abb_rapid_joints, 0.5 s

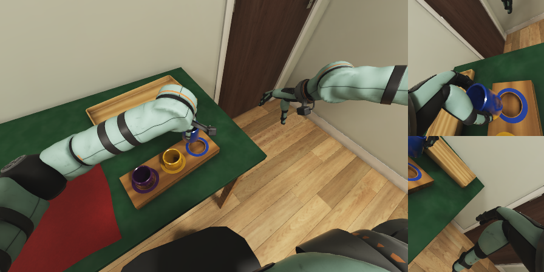R joints -53 111 44 116 93 -34 32, 439 -393 134, 0 0 -100, 97 25 0, 81, tips 13 -10 103, 18 89 104, 3 90 105. L joints 73 14 -56 101 70 -113 96, 456 -112 126, 0 1 -100, -90 44 1, 49, tips 13 -8 105, 18 -70 105, 3 -70 105. Torso joints 219. Base. Camera 148 -29 532, 54 -23 -81, -32 -94 5
T_ROB_R: MoveAbsJ [-52.5,111.1,43.6,116.3,92.7,-34.3,32.5], vmax, fine, tool0;
T_ROB_R: g_MoveTo 80.6;
T_ROB_R: Set_thumb [12.6,-10.3,103.3];
T_ROB_R: Set_index [17.8,89.0,104.3];
T_ROB_R: Set_middle [3.4,89.6,105.3];
T_ROB_L: MoveAbsJ [73.4,13.7,-56.1,101.1,70.3,-113.1,96.0], vmax, fine, tool0;
T_ROB_L: g_MoveTo 48.8;
T_ROB_L: Set_thumb [12.5,-8.4,104.6];
T_ROB_L: Set_index [18.1,-69.9,105.4];
T_ROB_L: Set_middle [2.8,-69.7,105.3];
Set_torso [218.9];
Set_base [0.0,0.0,0.0];

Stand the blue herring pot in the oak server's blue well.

T_ROB_R: MoveAbsJ [-52.5,111.1,43.6,116.3,92.7,-34.3,32.4], vmax, fine, tool0;
T_ROB_L: MoveAbsJ [70.0,11.1,-60.2,98.0,62.0,-103.7,89.3], vmax, fine, tool0;
T_ROB_L: g_MoveTo 34.0;
T_ROB_L: Set_thumb [14.4,-34.5,99.7];
T_ROB_L: Set_index [17.3,-53.7,103.3];
T_ROB_L: Set_middle [3.3,-59.7,103.3];
Set_base [0.1,0.0,0.0];
